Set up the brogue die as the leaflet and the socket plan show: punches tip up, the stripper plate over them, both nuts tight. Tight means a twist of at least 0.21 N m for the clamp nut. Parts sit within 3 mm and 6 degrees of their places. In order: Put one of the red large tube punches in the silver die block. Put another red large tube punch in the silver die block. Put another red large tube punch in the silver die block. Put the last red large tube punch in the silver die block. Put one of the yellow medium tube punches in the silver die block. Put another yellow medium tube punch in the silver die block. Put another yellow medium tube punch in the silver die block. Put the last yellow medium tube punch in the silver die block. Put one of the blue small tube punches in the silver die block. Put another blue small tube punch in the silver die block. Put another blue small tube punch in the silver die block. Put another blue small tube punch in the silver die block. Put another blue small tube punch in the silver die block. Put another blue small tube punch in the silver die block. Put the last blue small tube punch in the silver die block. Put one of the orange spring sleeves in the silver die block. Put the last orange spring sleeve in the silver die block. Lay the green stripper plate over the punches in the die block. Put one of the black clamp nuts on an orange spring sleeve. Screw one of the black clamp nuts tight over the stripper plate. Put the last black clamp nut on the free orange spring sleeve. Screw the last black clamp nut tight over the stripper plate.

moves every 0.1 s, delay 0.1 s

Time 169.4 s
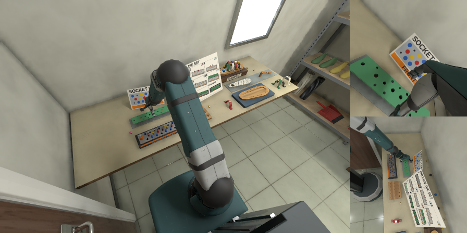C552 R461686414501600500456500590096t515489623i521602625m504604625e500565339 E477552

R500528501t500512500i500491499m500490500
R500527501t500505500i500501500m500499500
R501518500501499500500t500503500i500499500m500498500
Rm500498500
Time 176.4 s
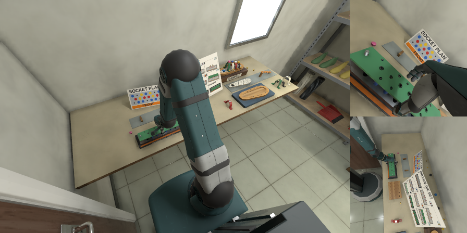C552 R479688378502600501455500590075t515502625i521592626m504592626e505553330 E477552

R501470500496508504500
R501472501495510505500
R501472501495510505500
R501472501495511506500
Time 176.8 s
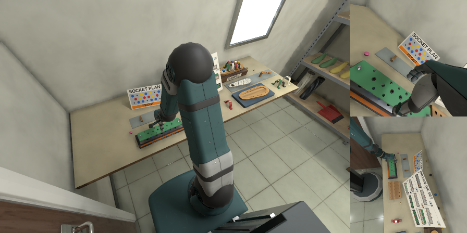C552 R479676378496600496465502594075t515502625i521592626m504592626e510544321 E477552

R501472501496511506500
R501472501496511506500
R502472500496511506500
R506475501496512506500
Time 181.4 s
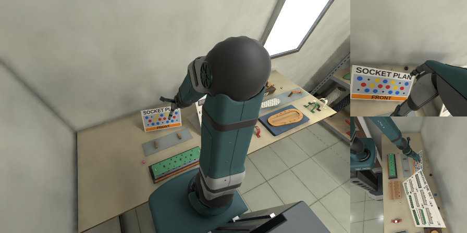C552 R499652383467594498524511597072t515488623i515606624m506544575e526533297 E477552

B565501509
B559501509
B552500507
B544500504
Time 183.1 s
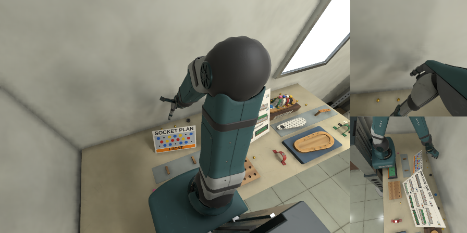C552 R499652383467594498524511596072t515488623i515606624m506544575e524533300 E477552

hold
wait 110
R509507505500502500500t500502501i500496501
R519516510500505500500t500512502i500482502
R529525516500508500500t500511501
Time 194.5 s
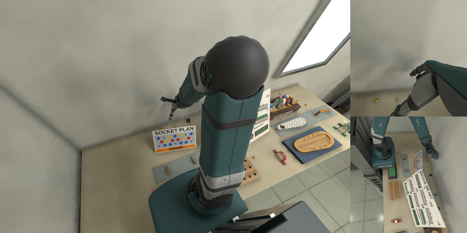C552 R500653384467594498525511596071t515488623i515605624m506544575e525533302 E477552

R535529519500510500500t500513500i500487500
R539532520500510500500t500510500i500489500
R540532520501510500500t500512500i500489500
R540534520501510500500t500513500i500489500
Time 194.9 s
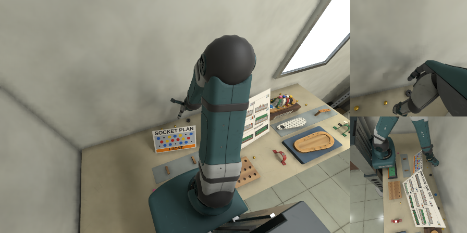C552 R514666392467594502538511592043t515505625i515583626m506544575e526539315 E477552

R538535519501510500500t500511500i500495500
R531538515500508500500t500499500
R522538510500505500500t500502499i500494499m500500499
R513533505t500503500i500498500
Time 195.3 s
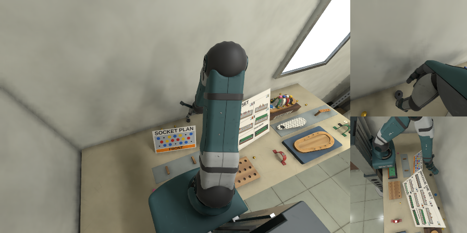C552 R527681399466594506549512586031t515514625i515576626m506544575e531548330 E477552

R507525502
R503514500t500501500i500499500
R501505500501500500500t500507499i500493499m500500499
R501500500t500501500i499500500m500500501
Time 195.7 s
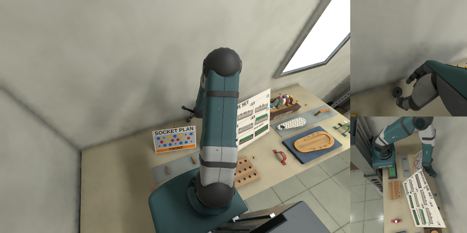C552 R529690400467594507550511586026t515518624i516573625m506544574e533556338 E477552

Rt500501500
R500501500i500504500
R494510503500499500500
R490519506500498500500
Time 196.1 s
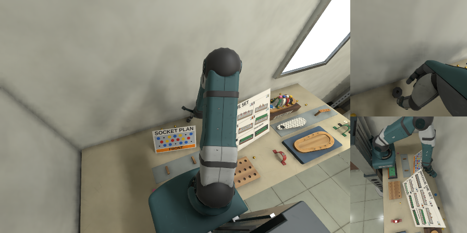C552 R529690400467594508550511586024t515520624i515573625m506544575e533556339 E477552

R491524506500498500500
R496522502
R500513500
R500505499
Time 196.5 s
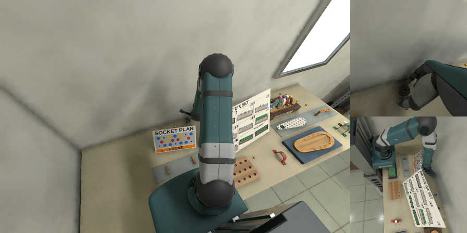C552 R526699401467594507548511587024t515520624i515574625m506544575e532563345 E477552

hold
R500500500
Rt500505500i500496500
hold
Rt500505500
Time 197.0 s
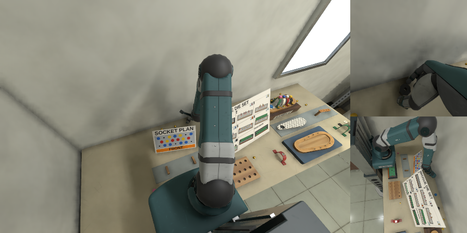C552 R526700401467594507548511587021t515522624i516572625m506544575e532564346 E477552

Rt500504500i500496500
Rt500503500
Rt500503500i500496500
Rt500501500i500499500
Rt500506499i500495499m500500498
Rt501510497i501490497m500500497
Rt501511497m500500497
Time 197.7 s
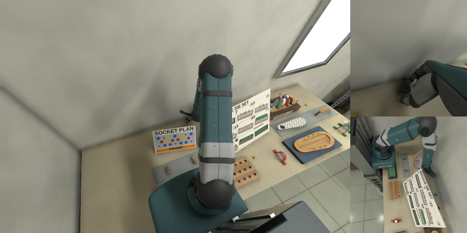C552 R526700402467594507548511587015t515526624i516569625m506544574e532564346 E477552

R500498500t501511497i501489497m500500497
R500487500i501489498m500500497
R500474500m500500497
R500460500m500500497
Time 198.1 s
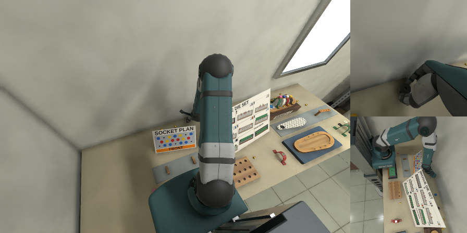C552 R526698401467594507548511587013t515528624i515568625m506544570e532563344 E477552

R500451500
R500446500m500500497
R500445500
R499445500m500500497
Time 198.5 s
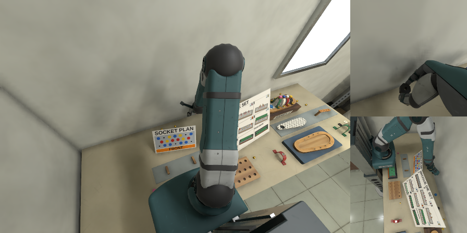C552 R527682401467594507548510587013t515528624i515568625m506544567e532549331 E477552

R496447498499499500500
R486454491499497500500
R475463484500494500500m500501498
R463479477500491500500
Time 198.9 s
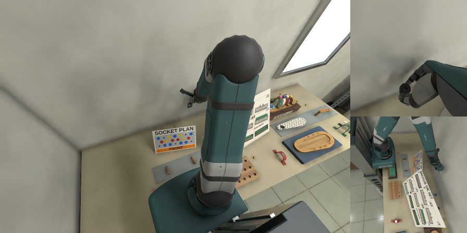C552 R525658400467594506547511588013t515528624i515568625m506544564e530538314 E477552

R457492473500489500500
R456500472499489500500
R459500474499490500500
R467500480500491500500
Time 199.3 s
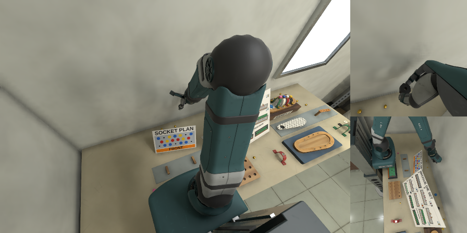C552 R510652390466594502534510593013t515528624i515568625m506545562e527534304 E477552

R475500485500493500500
R485501492
hold
hold
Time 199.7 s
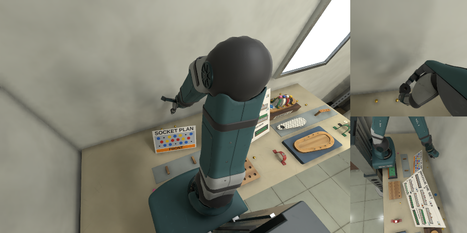C552 R500652383467594499525510596013t515528624i515568625m506545562e525533300 E477552

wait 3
R499500500
hold
R499500500
R499500500500500500500
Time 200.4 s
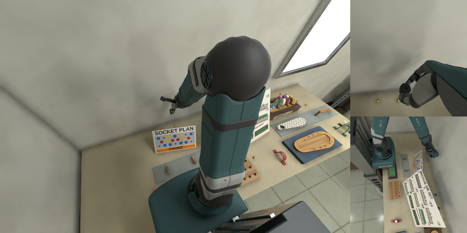C552 R499652383466594498525511596013t515528624i515568625m506545562e524533301 E477552

hold
R500500500
B498500500
Rt500510498 B491500499
B481500497
B471500495
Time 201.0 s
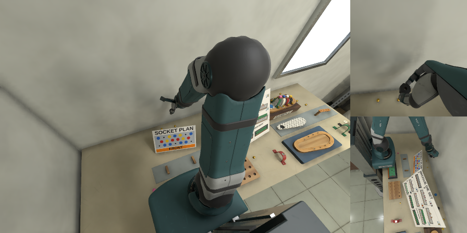C552 R499653383466594498525511596013t515528624i515568625m506545562e525533300 E477552

B462500494
B453500493
B445500492
B438501491
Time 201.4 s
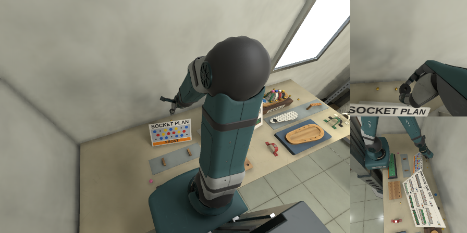C552 R499653383466594498525511596014t514528624i515567625m506545562e526533298 E477552

B433501490
B430501490
B428501491
B427501491
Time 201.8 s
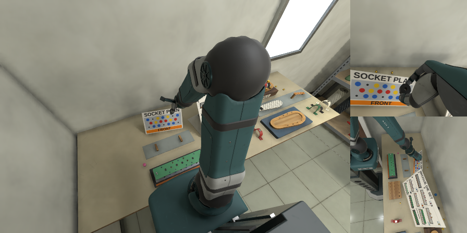C552 R499653383466594498525511596014t514528624i515567625m506545562e526533297 E477552

B428501491
B431501491
B435501492
B440500493
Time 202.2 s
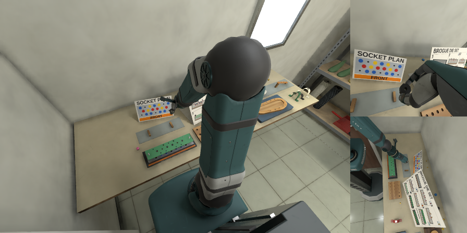C552 R499652383466594498525511596014t514528624i515567625m506545562e526533298 E477552

B446500494
B455500494
B464500494
B473500496
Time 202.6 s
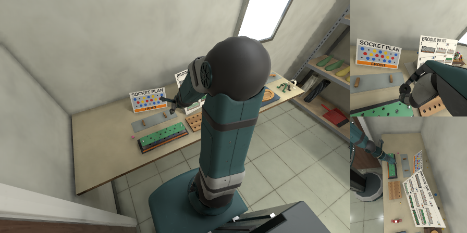C552 R499652384466594498525511596014t514528624i515567625m506545562e524533301 E477552

B483500497
hold
Rt502510498
hold
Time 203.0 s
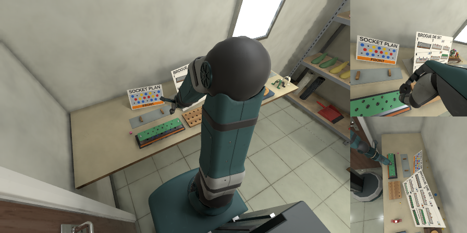C552 R499652384466594498525511596014t514528624i515567625m506545562e524533301 E477552

hold
hold
hold
R501502501
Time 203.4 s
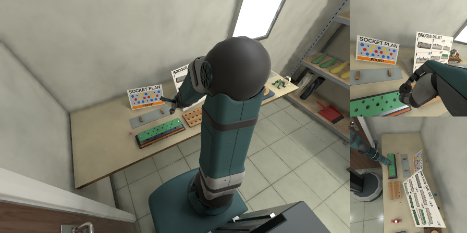C552 R499652383466594498525511596014t515528624i515567625m506545562e524533301 E477552

R505511504500501500500
R509523508500503500500
R514535513500504500500
R517542515500505500500
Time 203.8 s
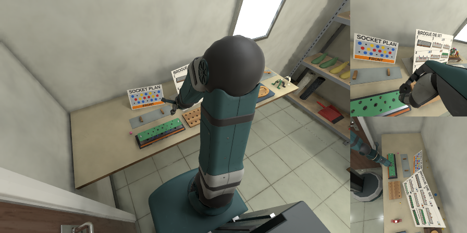C552 R500657385466594499527511596014t515528624i515567625m506545562e524535306 E477552

R518544513500505500500
R515542511500504500500
R511534507501503500500
R507525504
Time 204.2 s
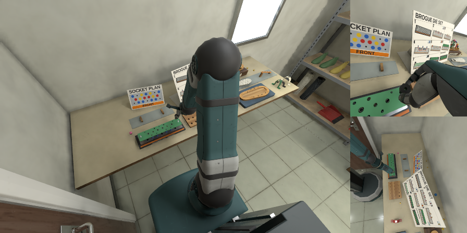C552 R506674390466594500532511594014t515528624i515567625m506545562e523544323 E477552

R503513501
hold
R501500500
hold
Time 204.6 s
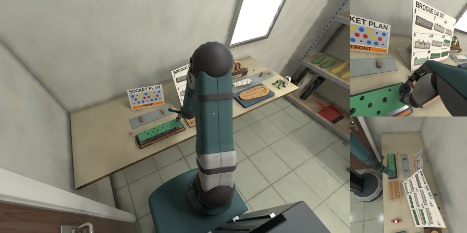C552 R508681391466594501534511594014t515528624i515567625m506545562e523548330 E477552

hold
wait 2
R501499500
hold
hold
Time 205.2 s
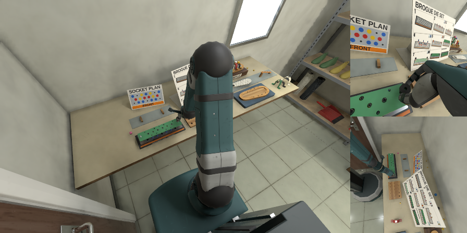C552 R508681391466594502534511594014t515528624i515567625m506545562e523548330 E477552

hold
R500502500
R500504499
R499505499
R499506500
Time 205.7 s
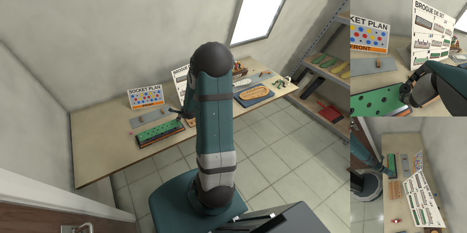C552 R508682391466594502534511594014t515528624i515567625m506545562e523548330 E477552

R500506500
R500506500
R500506500
R500506500
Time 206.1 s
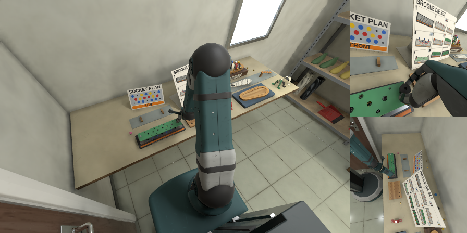C552 R508684391466594501534511594014t515528624i515567625m506545562e523550332 E477552

R500505500
hold
hold
R500500500
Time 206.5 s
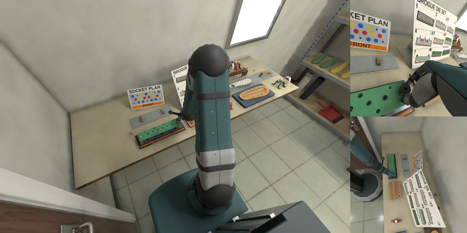C552 R508686391466594502534510594014t515527624i515567625m506545562e523551333 E477552

hold
hold
hold
R500500500
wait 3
Rt502508498i501493498
Rt500502500i500498500
Rt500499500i500501500
Rt500497500i500503500
Rt500494500i500505500m500500501
Rt500490500i500510500m500499505
Rt500493500i500506500m500498507
Rm500498508
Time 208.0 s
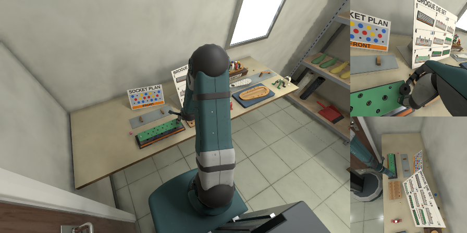C552 R508685391466594502534511594021t515522625i515571625m506545563e523551333 E477552

Rm500500506
Rm500501504
R500500500501499500500m500501503
R500501500503497498500t500501500
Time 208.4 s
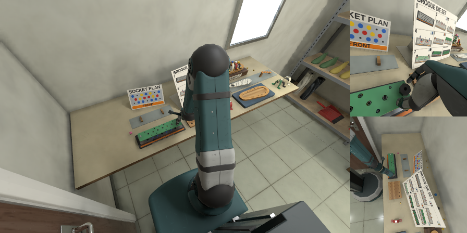C552 R508685391466594502534511594028t515517625i515576625m506543572e523551333 E477552

R500501500505494496500
R499501500506493496500
R499500501506492495500
R498500501503490493500
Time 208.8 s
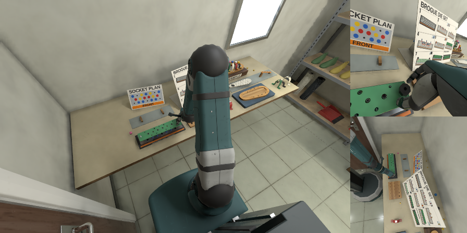C552 R508686391469595504529505596028t515517625i515576625m506544574e523552334 E477552

R498499501500488491500
R498499501498486490500
R498499501499486489500
R498500500499486490500
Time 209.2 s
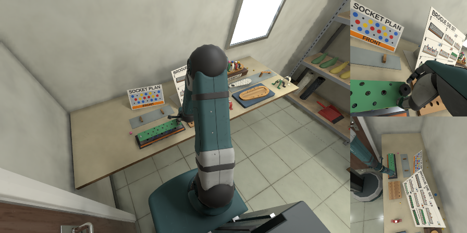C552 R508686392481598502512500599028t515518625i515576625m506544574e522551334 E477552

R497500501500486490500
R497501504501486490500
R495502508501487491500
R490502510500491495500
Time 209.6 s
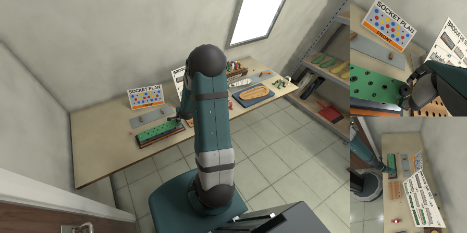C552 R508686392495600500491500600028t515518625i515576625m506544574e521551333 E477552

R486501512500495498500
R487500513500497500500
R490500514t503506499
R495500516t502510499
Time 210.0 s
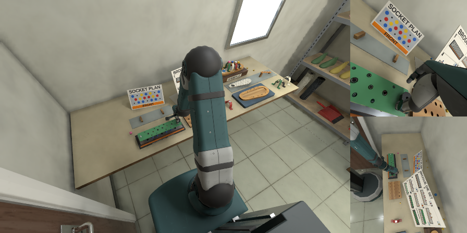C552 R504687397501600499482501598036t514509625i515576625m506544574e519553335 E477552

R501500516501501501500t499513499
R508499514501502500500t495513499
R512500509501503500500t492509499
R515500504500503500500t490505500
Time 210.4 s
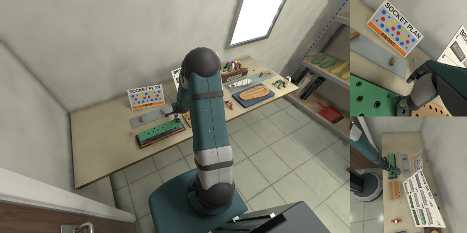C552 R504686402500600500483500599026t523519624i515576625m506544574e519555336 E477552

R515501497500503500500t492499500
R512500492500503500500t496497500
R509500488t498494501
R504500487t500493501
